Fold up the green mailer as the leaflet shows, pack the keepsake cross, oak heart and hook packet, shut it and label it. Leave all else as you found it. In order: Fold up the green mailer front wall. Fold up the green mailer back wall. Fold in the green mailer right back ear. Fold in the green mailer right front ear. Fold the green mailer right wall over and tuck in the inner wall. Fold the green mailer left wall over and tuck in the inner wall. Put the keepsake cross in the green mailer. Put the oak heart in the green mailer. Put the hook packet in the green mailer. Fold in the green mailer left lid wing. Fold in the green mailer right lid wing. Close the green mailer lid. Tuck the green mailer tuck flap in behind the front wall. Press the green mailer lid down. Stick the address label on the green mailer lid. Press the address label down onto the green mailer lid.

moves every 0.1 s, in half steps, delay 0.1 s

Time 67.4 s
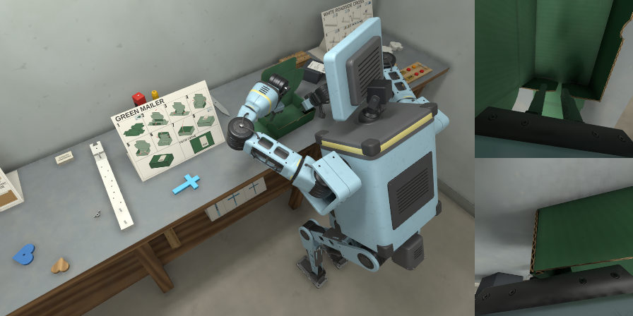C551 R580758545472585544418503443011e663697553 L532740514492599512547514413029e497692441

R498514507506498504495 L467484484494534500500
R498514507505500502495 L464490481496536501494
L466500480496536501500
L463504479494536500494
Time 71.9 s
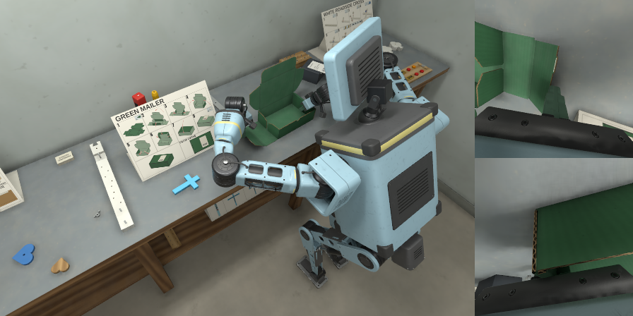C551 R579758546470585543419500442009e665697553 L502749492519597514420523445000e485704408

L532490519515502476500
L526496514513502476500
L499510496507502485500
L471524478503500490500
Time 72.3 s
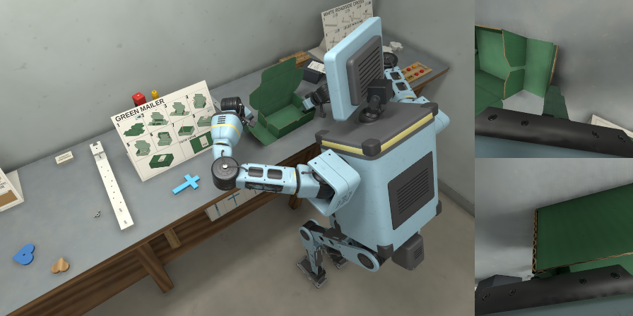C551 R579758546470585543419500442009e665697553 L506745495534591524425542449000e484706405

L456538471
L457544473
L473544484501500497500
L497542499502500495500
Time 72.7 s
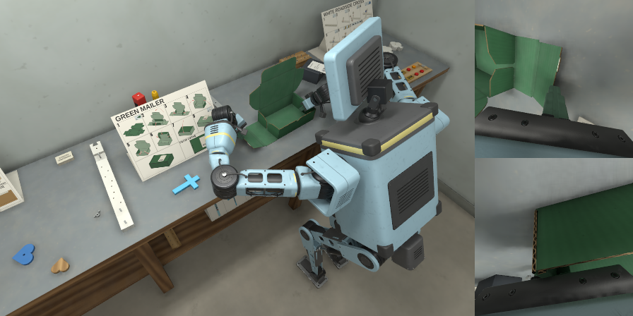C551 R579758546470585543419500442009e665697553 L499752489538589526427546450000e484710399

L525518519510500486500
L545492533517500475516e500508506
L548472534518500473500
L542462530516500478529
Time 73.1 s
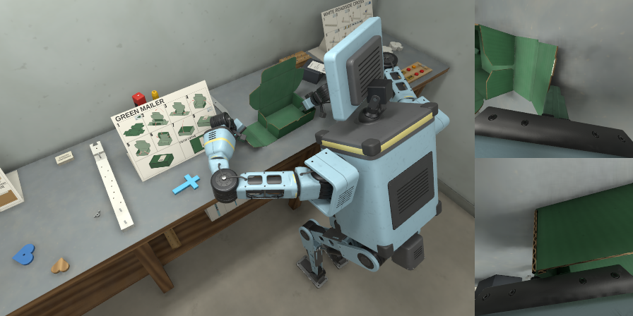C551 R579758546470585543419500442009e665697553 L503756492547582532432557453001e484713398

L536466524509500484500
L532474521506502492515
L528482520502502495500
L528486520502500495511
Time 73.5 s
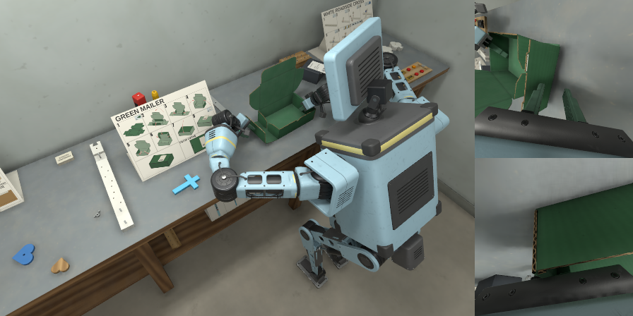C551 R579758546470585543419500442009e665697553 L511749497556573539439568459044e484714399

L530492519
L532498521503500497500
L541500528504502492500
L550502534505502490500
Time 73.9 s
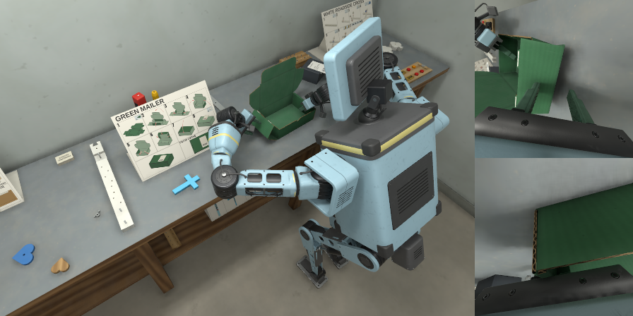C551 R579758546470585542419500441009e665697553 L517746502558570541442571460054e485714402

L552500535e503500535
L552494533
L544490529496500508500
L536492526490500514500
